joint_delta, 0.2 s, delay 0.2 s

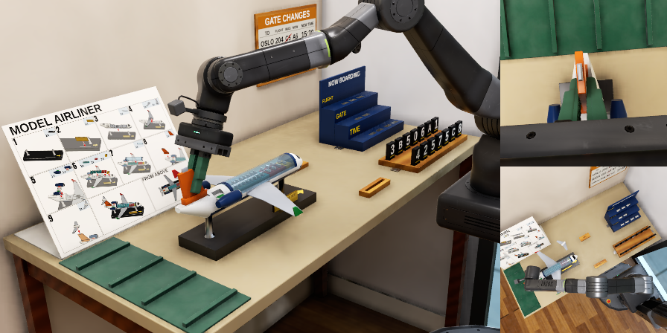R joints -60 57 41 14 61 145, 454 653 150, 0 41 -91, 100 1 0, 6. Torso joints 421. Base. Camera -342 1382 596, 62 -70 -36, -76 -65 -4

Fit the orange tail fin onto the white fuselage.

R500499502500500500528
